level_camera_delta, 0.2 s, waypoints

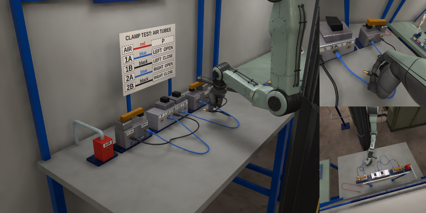R 248 616 1402, -18 97 -15, 23 19 95, 0, tips 22 43 127, 26 69 130, 8 54 76, -14 52 67. Base. Camera 689, -1 38 92, 100 2 0

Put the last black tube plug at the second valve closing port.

R488501510499517500500t504515493i501486493m500500501r500500500 B500500500
